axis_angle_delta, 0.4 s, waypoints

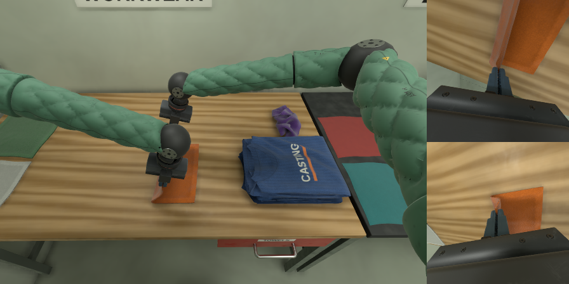R 730 164 914, 0 29 -96, 1 -96 -29, 3. L 490 162 913, 0 29 -96, 1 -96 -29, 3. Base. Head 0 48. Camera 144 3 1503, 66 0 -75, 0 -100 0

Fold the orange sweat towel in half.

right position: 0.0 -4.0 -2.5; rotation: 1.00 0.00 0.00 12.7; gripper: 0.0
left position: -0.1 -4.0 -2.5; rotation: 1.00 0.00 -0.01 12.7; gripper: 0.1
